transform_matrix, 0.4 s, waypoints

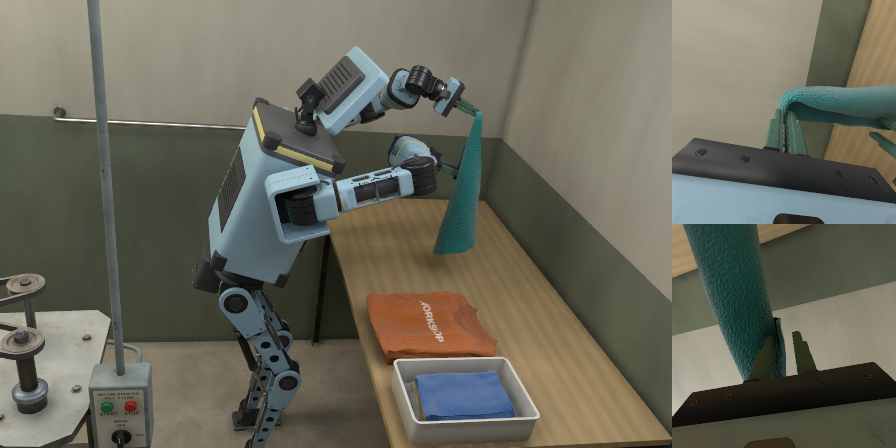R 607 23 1184, 94 -15 -31, 16 99 0, 25. L 618 4 1402, 90 -22 -37, -36 10 -93, 4. Base. Camera -276 -1764 1981, 23 85 -47, 97 -21 11
right matrix: -0.310 0.161 0.937 0.607 0.049 0.987 -0.153 0.023 -0.950 -0.001 -0.314 1.184; gripper: 0.025
left matrix: -0.240 -0.357 0.903 0.618 -0.971 0.097 -0.220 0.004 -0.009 -0.929 -0.369 1.402; gripper: 0.004
base: 0.000 0.000 0.000

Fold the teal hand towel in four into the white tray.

right matrix: -0.310 0.161 0.937 0.609 0.049 0.987 -0.153 0.023 -0.950 -0.001 -0.314 1.183; gripper: 0.016
left matrix: -0.239 -0.357 0.903 0.618 -0.971 0.094 -0.220 0.004 -0.007 -0.929 -0.369 1.403; gripper: 0.000
